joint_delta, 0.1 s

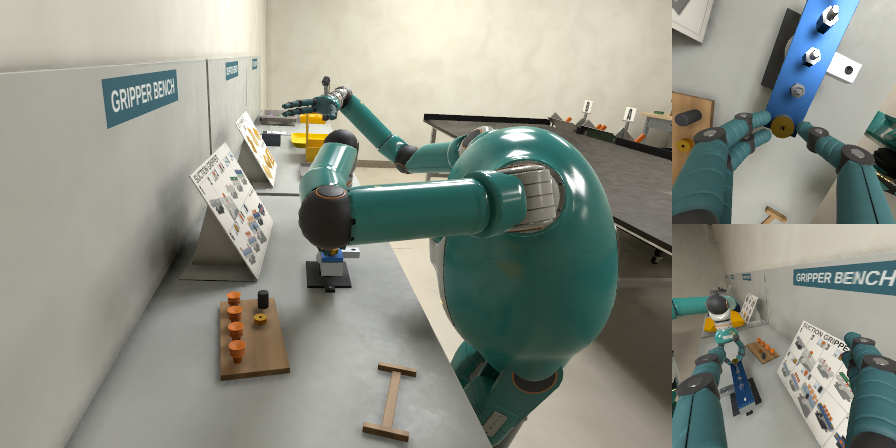R joints 53 59 9 79 -54 85 -140, 523 -285 378, 24 96 -13, 97 -24 3, 126, tips 0 -75 146, 12 74 147, -12 74 147. L joints 86 49 -59 120 -91 93 -57, 376 57 128, 4 -12 -99, -82 -56 4, 28, tips 0 23 146, 12 -22 146, -12 -22 147. Torso joints 469. Base. Camera 222 1000 536, 15 -93 -35, -98 -18 5

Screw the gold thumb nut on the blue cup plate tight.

L498496503496500504771501t500500500i500500500m500500500 B500500500
